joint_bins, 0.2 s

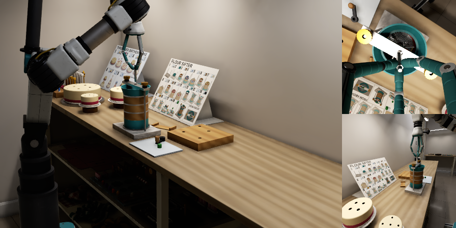R joints 134 4 -91 96 126 -88 -15, 458 158 302, 0 0 -100, -28 96 0, 4, tips 0 -7 199, 8 5 199, -7 5 199. Torso joints 249. Base. Camera 4 -1943 674, 27 93 -26, 96 -28 0

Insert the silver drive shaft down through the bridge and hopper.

128 128 128 128 128 128 129 18 128 128 128 128 128 128 128 128 128 128 128 128 128
